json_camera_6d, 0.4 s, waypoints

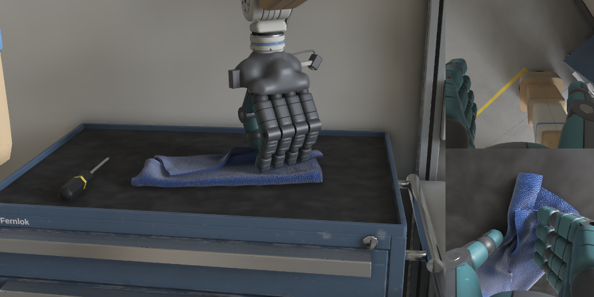R 87 -1 1154, 5 95 30, 49 24 -84, 54, tips 0 -42 180, 43 38 184, 14 38 184, -14 38 184, -43 38 184. L -923 42 923, 3 95 32, 82 -20 53, 156, tips 0 97 180, 43 -93 183, 14 -93 183, -14 -93 183, -43 -93 183. Camera 407, -3 -95 -32
{"right": {"position": [0.087, -0.001, 1.154], "rotation": [0.869, -0.189, 0.457, 0.492, 0.236, -0.838], "gripper": 0.054, "thumb": [0.000, -0.042, 0.180], "index": [0.043, 0.038, 0.184], "middle": [0.014, 0.038, 0.184], "ring": [-0.014, 0.038, 0.184], "little": [-0.043, 0.038, 0.184]}, "left": {"position": [-0.923, 0.042, 0.923], "rotation": [-0.565, -0.247, 0.787, 0.825, -0.200, 0.529], "gripper": 0.156, "thumb": [0.000, 0.097, 0.180], "index": [0.043, -0.093, 0.183], "middle": [0.014, -0.093, 0.183], "ring": [-0.014, -0.093, 0.183], "little": [-0.043, -0.093, 0.183]}}

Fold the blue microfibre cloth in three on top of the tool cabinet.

{"right": {"position": [0.077, -0.006, 1.171], "rotation": [0.869, -0.189, 0.457, 0.491, 0.237, -0.838], "gripper": 0.061, "thumb": [0.000, -0.045, 0.180], "index": [0.043, 0.041, 0.184], "middle": [0.014, 0.041, 0.183], "ring": [-0.014, 0.041, 0.183], "little": [-0.043, 0.041, 0.184]}, "left": {"position": [-0.923, 0.042, 0.923], "rotation": [-0.565, -0.247, 0.787, 0.825, -0.199, 0.529], "gripper": 0.156, "thumb": [0.000, 0.097, 0.180], "index": [0.043, -0.093, 0.183], "middle": [0.014, -0.093, 0.183], "ring": [-0.014, -0.093, 0.183], "little": [-0.043, -0.093, 0.183]}}
